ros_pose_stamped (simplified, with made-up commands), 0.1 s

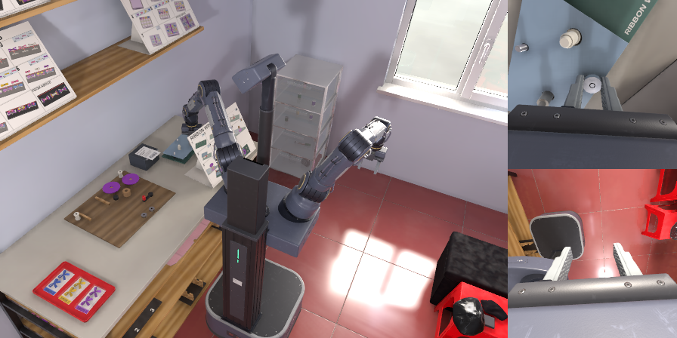R 297 -365 306, 0 0 -100, -1 -100 0, 62. L 345 611 51, 0 1 -100, 48 -88 0, 25. Base. Camera -1192 -511 1441, 69 33 -64, 46 -89 4
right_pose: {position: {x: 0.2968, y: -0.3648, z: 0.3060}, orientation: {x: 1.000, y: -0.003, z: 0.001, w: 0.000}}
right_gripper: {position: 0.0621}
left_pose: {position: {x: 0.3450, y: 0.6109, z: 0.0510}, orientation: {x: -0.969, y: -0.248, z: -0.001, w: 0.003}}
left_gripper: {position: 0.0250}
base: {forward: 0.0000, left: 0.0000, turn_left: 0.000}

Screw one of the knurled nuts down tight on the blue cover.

right_pose: {position: {x: 0.2966, y: -0.3649, z: 0.3060}, orientation: {x: 1.000, y: -0.003, z: 0.001, w: 0.000}}
left_pose: {position: {x: 0.3436, y: 0.6101, z: 0.0509}, orientation: {x: -1.000, y: 0.001, z: -0.001, w: 0.002}}
left_gripper: {position: 0.0152}
